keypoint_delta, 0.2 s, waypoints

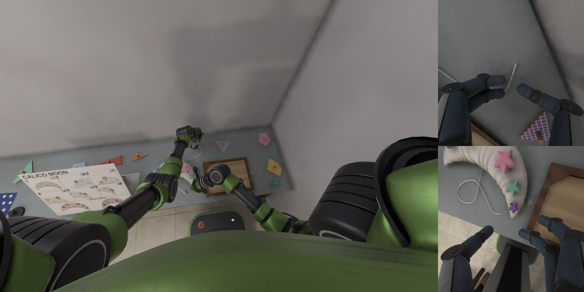R -114 834 203, -27 95 16, 84 15 52, 57, tips 0 -39 145, 12 51 146, -12 20 146. L -145 933 511, -1 100 0, 50 1 87, 17, tips 0 18 129, 12 -16 130, -12 -16 130. Base. Head -8 62. Camera 956, 0 88 47, 100 0 0

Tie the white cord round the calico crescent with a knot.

R500500500500500500500500499t500500501i500500500m500501501 L500532499502501505497501497t500500500i500500500m500500500 B500500500
